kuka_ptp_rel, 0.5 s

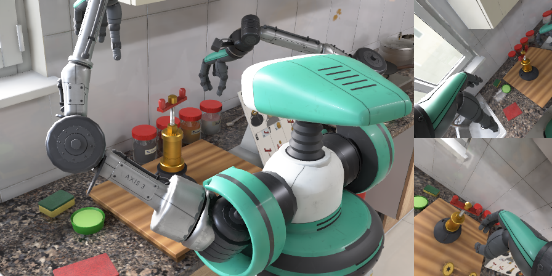R joints 128 62 -98 112 85 -83 52, 475 -226 405, 2 1 -100, 100 -4 2, 31, tips 15 24 124, 24 69 125, 6 70 126, -10 40 66, -21 39 60. L joints 125 38 -55 81 91 -115 30, 401 181 633, 0 -1 -100, -96 29 0, 96, tips 15 12 123, 21 -106 124, 4 -106 125, -13 -107 122, -28 -104 102. Torso joints 340. Base. Camera -456 780 972, 61 -64 -47, -71 -70 4

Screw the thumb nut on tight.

R: PTP_REL {A1 0.69, A2 4.75, A3 1.02, A4 3.99, A5 0.50, A6 -1.52, A7 -0.87}
L: PTP_REL {A1 0.06, A2 -0.03, A3 0.02, A4 0.10, A5 0.04, A6 -0.05, A7 0.13}
